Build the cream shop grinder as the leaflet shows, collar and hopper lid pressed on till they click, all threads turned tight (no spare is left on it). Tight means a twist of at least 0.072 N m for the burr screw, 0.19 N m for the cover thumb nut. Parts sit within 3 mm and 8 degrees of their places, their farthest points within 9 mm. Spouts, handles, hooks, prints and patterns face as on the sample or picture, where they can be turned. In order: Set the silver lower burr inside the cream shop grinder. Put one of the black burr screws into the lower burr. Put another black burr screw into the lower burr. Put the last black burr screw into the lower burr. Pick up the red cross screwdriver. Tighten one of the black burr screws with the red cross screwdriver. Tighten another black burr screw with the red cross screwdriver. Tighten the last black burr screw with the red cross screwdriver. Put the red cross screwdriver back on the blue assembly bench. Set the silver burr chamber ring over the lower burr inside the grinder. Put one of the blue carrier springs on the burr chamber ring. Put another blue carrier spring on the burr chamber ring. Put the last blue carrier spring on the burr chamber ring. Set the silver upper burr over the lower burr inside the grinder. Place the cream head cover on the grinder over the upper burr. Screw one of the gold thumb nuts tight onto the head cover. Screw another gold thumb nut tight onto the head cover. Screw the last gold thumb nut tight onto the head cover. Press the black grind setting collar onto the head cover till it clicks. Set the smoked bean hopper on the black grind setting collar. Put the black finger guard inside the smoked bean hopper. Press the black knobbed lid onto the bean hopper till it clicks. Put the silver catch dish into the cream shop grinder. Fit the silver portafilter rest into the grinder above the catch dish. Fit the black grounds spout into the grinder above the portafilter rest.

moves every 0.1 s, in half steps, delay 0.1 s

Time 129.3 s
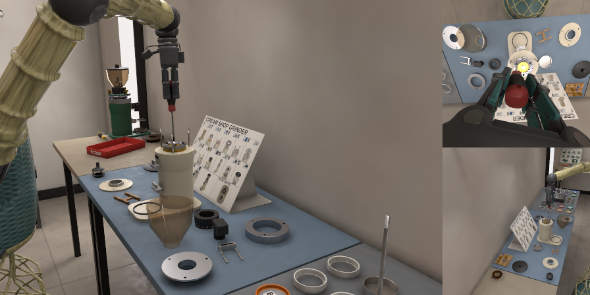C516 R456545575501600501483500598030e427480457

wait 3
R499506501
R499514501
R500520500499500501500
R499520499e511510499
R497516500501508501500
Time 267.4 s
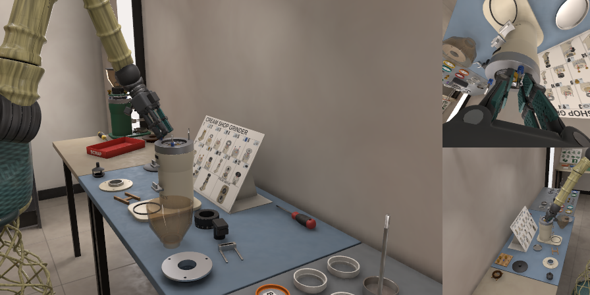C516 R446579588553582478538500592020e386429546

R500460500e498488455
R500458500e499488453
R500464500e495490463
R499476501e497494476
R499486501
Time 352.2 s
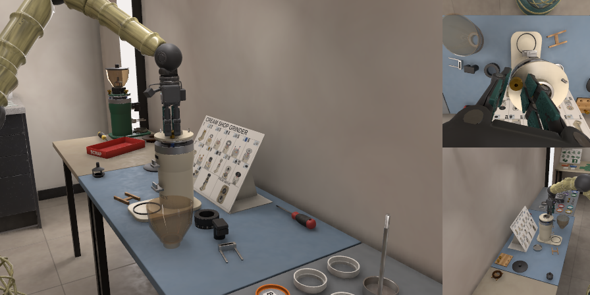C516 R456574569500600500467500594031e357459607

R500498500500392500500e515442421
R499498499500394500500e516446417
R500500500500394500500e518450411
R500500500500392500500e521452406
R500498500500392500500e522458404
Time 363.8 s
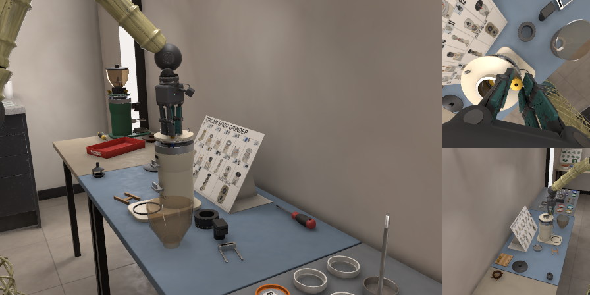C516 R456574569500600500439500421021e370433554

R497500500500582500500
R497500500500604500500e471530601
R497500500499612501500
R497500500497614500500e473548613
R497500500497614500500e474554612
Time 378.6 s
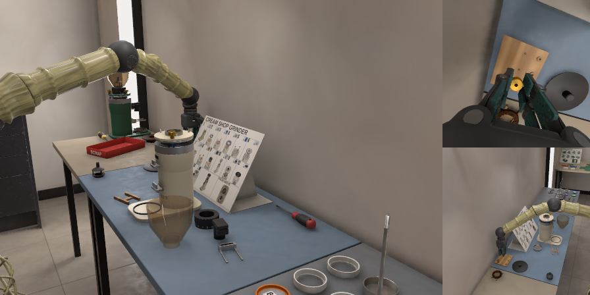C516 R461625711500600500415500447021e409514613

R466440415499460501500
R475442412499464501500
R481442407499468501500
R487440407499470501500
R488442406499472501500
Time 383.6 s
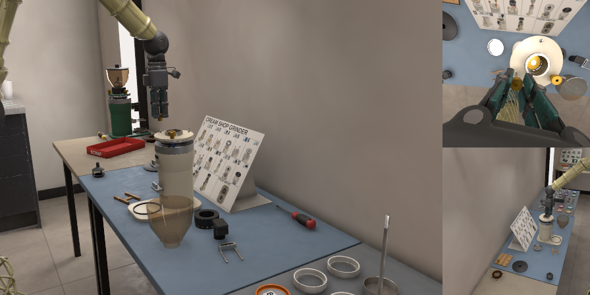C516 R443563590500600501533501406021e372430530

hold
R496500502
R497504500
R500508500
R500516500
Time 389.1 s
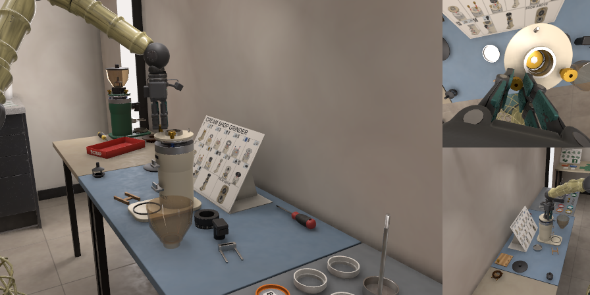C516 R444573590500600500506500400021e341455607

hold
R497500500500500500510
hold
hold
hold
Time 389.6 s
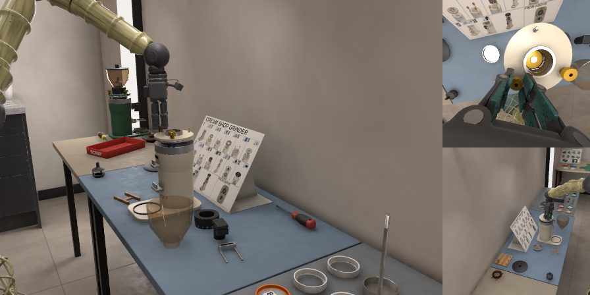C516 R444573590500600500505500400021e341455608

hold
R500498500
R501498499500494500500
R500500500500480500500
R500500500500460500500
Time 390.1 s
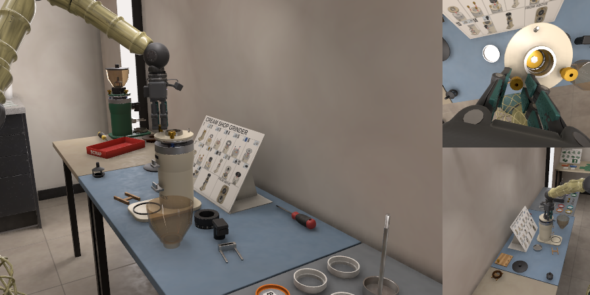C516 R443573590500600500506500400031e341455607

R500498500500432500500
R500498500500410500500
R499500499501398501500
R499500499501394501500e535448411
R499498501500394500500
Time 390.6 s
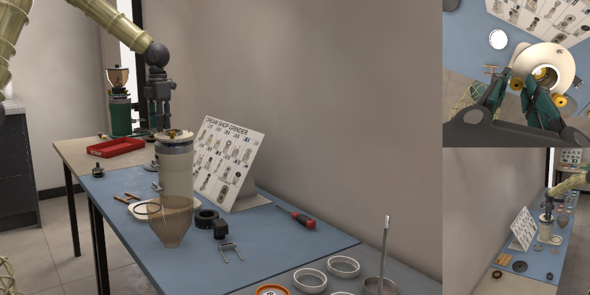C516 R443574590499600500569500427031e347445593

R499498501500394500500
R499498501500394500500e546462404
R500498500500392500500
R500500497501392501500
R499500499501394501500
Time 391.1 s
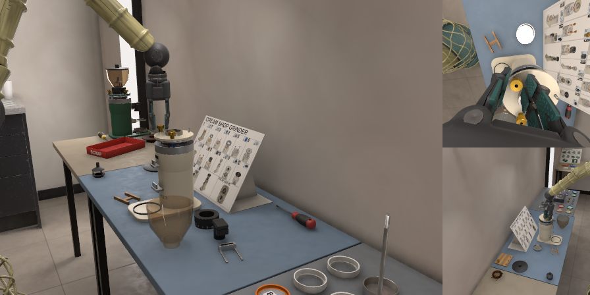C516 R443573590500600499598501522031e358434568

R499498501500392500500
R499498501500394500500e551494408
R499500501500394500500
R499500499500394500500
R499500499500394500500
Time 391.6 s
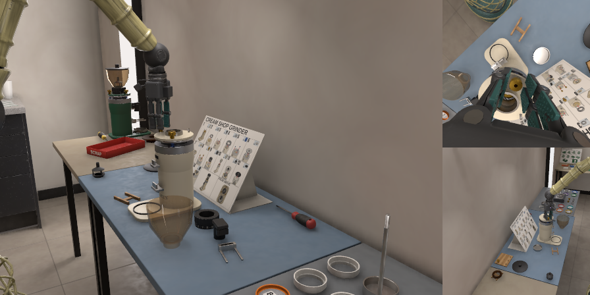C516 R443573590500600500530501595031e372431543

R500498500500394500500e561518404
R500498500500400500500e555522415
R500500500501402501500e532514453
R499500501500404500500e509504490
R496498504500404500500e500500500
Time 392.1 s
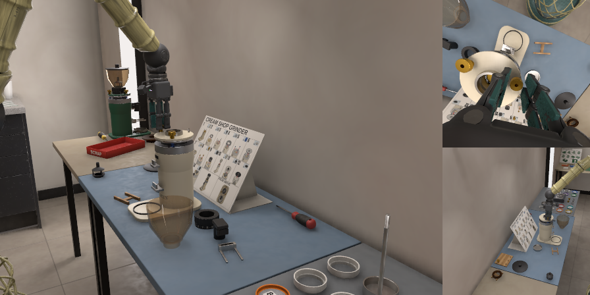C516 R443573590499600500436499577031e385435522

R496498502500404500500e499500501
R500500497500402500500e499500501
R501500499500402500500e501500501
R499500501500404500500e501500501
R499500501500402500500e499500501
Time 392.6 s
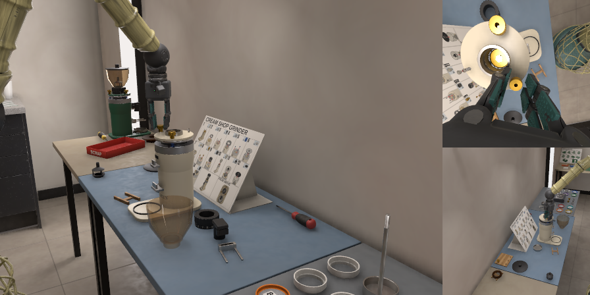C516 R443573590499600500400499495031e385435521

R499500499500402500500e499502501
R500498500500402500500e500500500
R499498501500402500500e501500499
R499500501500398500500e500500500
R497500500500398500500e500500500
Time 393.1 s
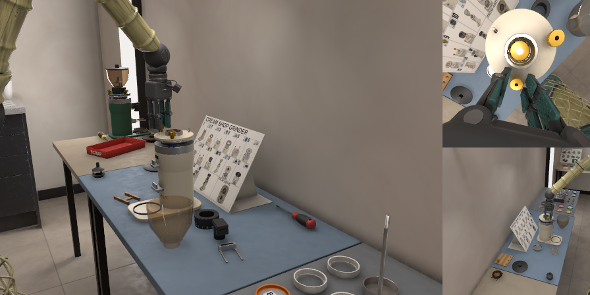C516 R443573590499600500446499416031e385435521

R500500500500398500500e500500500
R500500500500400500500e500500500
R499500501500406500500e500500500
R499498501500428500500e500498500
R499498499500454500500e500498500
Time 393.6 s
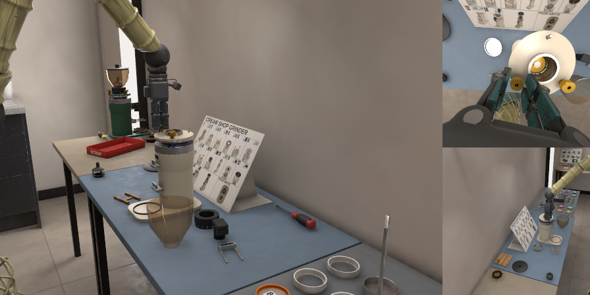C516 R443573590499600500538500408031e386436521

R499500499500478500500
R499500501500494500500
hold
hold
hold
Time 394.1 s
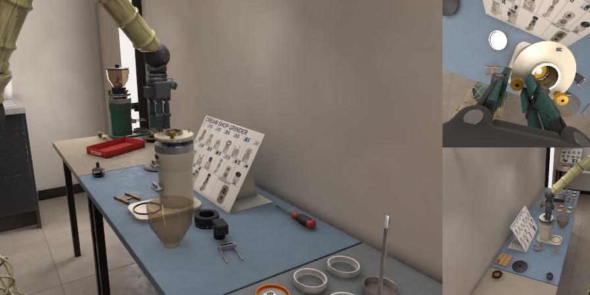C516 R443573590499600499557500418031e386436521

hold
R501500499
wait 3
R499500499
hold
hold
R500498500501500499469e493498505
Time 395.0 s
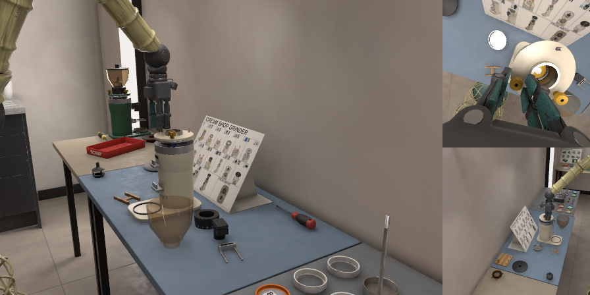C516 R443574590499600499557500418031e386436521

hold
hold
hold
R500498500500504500500
R500498500500524500500
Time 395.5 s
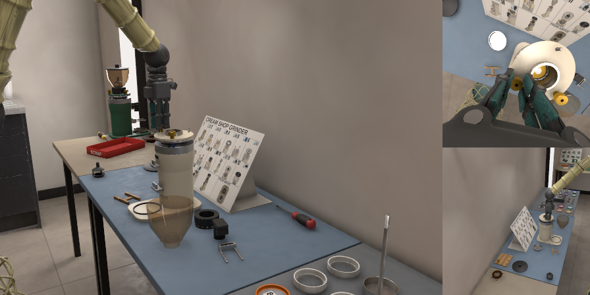C516 R443573590499600500557500418021e385435522

R500498500500552500500
R499498499500580500500e455482570
R499498499500600500500
R499498499497610500500
R499498499497612500500e438494603
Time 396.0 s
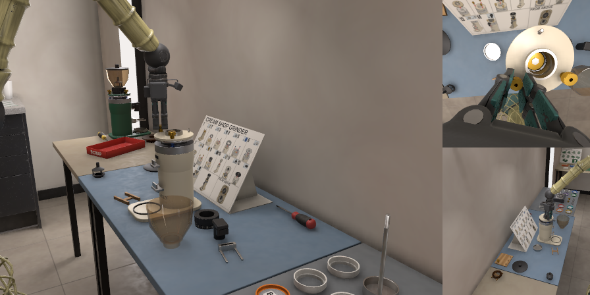C516 R443574590499600501503501400021e377432534

R500498497497612500500
R500498497496610499500e440506608
R500498497496612499500
R500498497497612500500e443520610
R500498497497612500500
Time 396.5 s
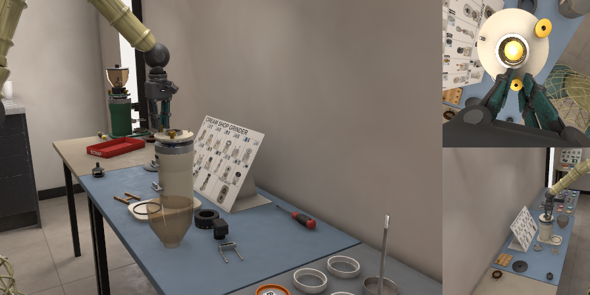C516 R443574590499600501414500449021e362432560

R500498497497612500500
R500498497497612500500e450542606
R500498497497610500500
R499498499497610500500e458554600
R500498497497608500500
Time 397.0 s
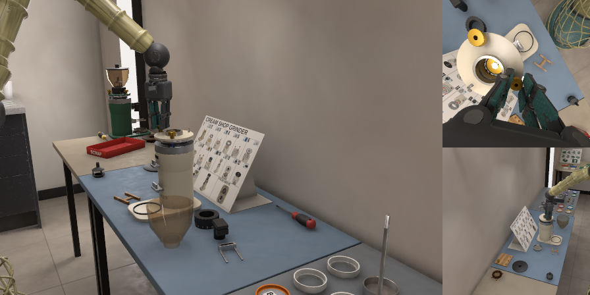C516 R443574590499600501414499550021e349441587

R499498499497600500500e469556585
R499498499497592500500
R499498499497588500500e486530539
R500498497497584500500e498510511
R500498497499584501500e498508509
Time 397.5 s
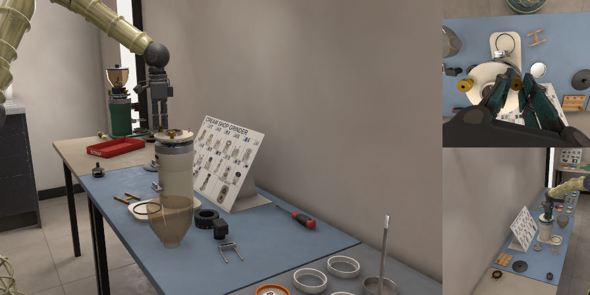C516 R444574590500600501481499598021e342453605

R500498497500586500500e497504506
R499498499499586499500e499500501
R499498499499584501500e499504504
R499498499500584500500e499504501
R499498499499584499500e500500500
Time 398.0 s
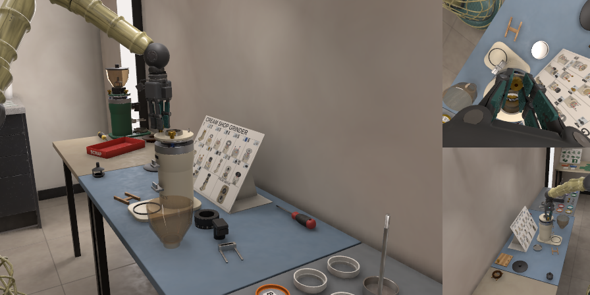C516 R444574590500600501559500581021e342454606

R499498499500586500500e500504506
R500498497500586500500e500504503
R500498497499584501500e501500499
R500498497499584501500e500504503
R500498497500584500500e500502503
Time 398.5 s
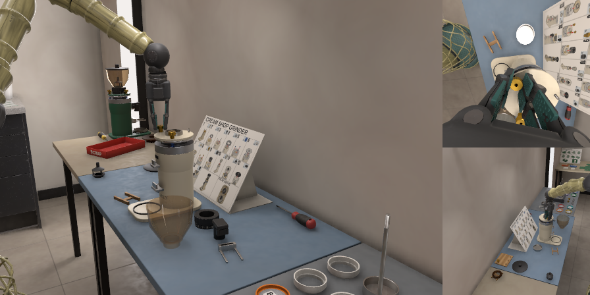C516 R444574590500600501600500504021e342454606

R501498499500584500500e501498499
R501498499500586500500e504494493
R501498499500584500500e501498496
R501498499500584500500e501498499
R500498497500586500500e503498497
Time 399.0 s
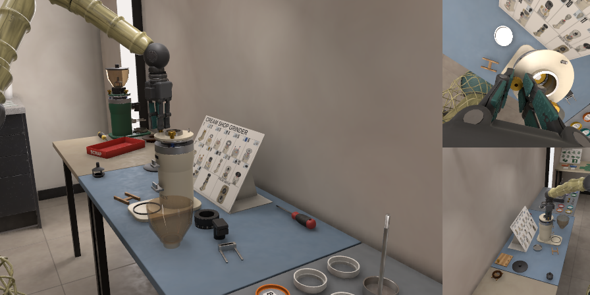C516 R444574590500600501572501431021e342454606

R500498497500582500500e500504503
R500498497500572500500e503500497
R501498499500556500500e504498496
R500498497500528500500
hold
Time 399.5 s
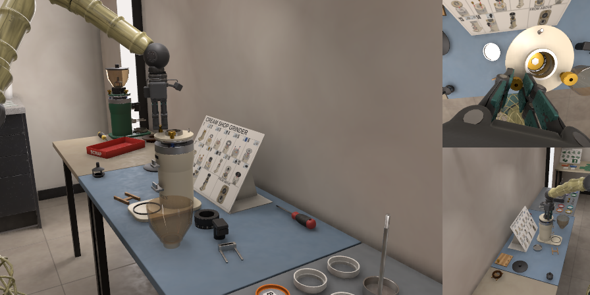C516 R444574590500600501509501400021e342454606

hold
R500498497500500500510
hold
R501500499
hold
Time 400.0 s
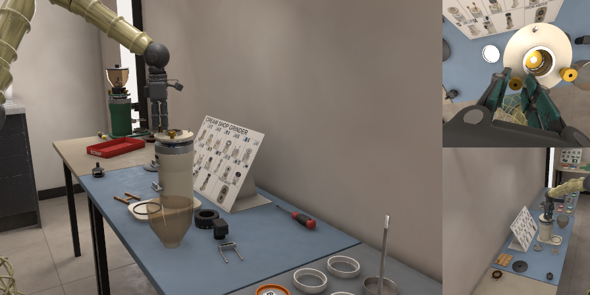C516 R444574590500600501506501400031e342454606

R499500501500494500500
R499498501500478500500
R499498499500456500500
R499500499500426500500
R500500500500402500500
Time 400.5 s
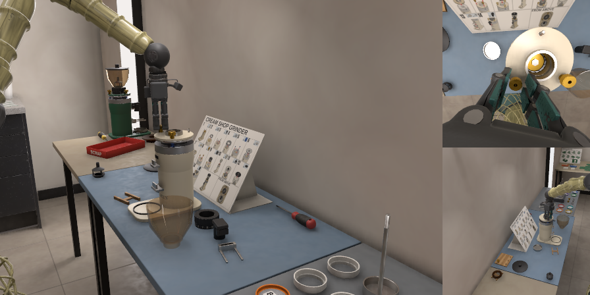C516 R444574590500600501523501403031e343451603

R500498500500392500500
R499498499500390500500e538448408
R497498500500386500500
R499498501500386500500
R500500500500388500500
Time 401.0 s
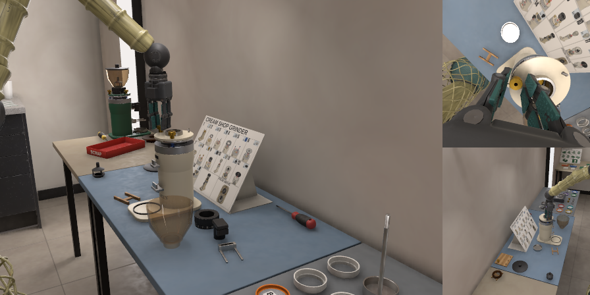C516 R444574590499600500591500459031e352438580

R500500500501388501500e552474396
R499498499501386501500
R499498499500386500500
R499498501500386500500e556492402
R499500501500388500500
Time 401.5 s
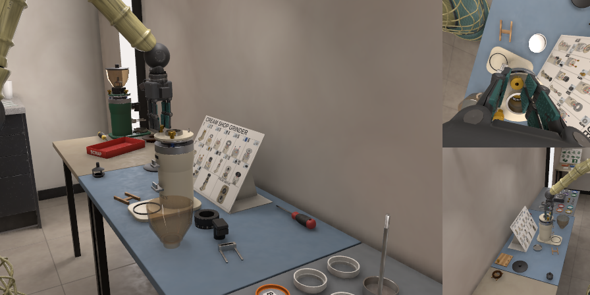C516 R444574590499600500578501562031e366432553

R500500497500388500500
R499500499500388500500e561514404
R499498501500392500500
R500500500500398500500e549520425
R500500500500400500500e528514460
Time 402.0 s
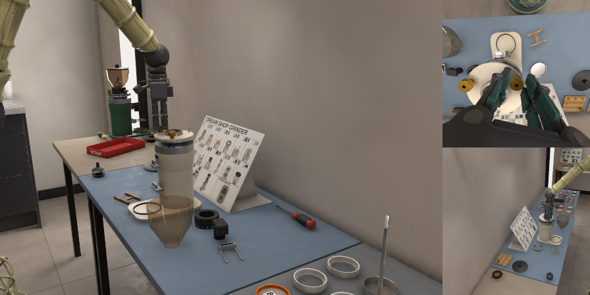C516 R443574590500600500471500596031e382434527

R499500501500402500500e508504488
R496498502500402500500e500500500
R497498500500402500500e500500503
R500500500500402500500e500500503
R500500500500402500500e500502503
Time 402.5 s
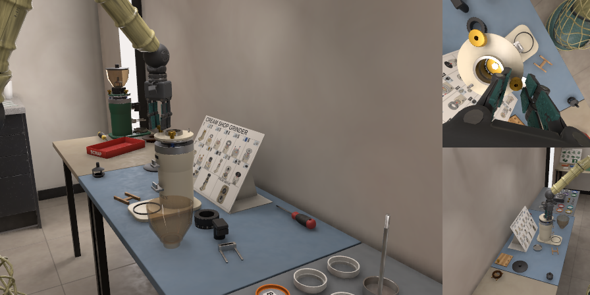C516 R443573590500600500409500540031e386435521

R499500501500400500500e499500501
R499498501500400500500e500500500
R499500499500402500500e500500500
R500500500500402500500e500500500
R499500501500402500500e500500500
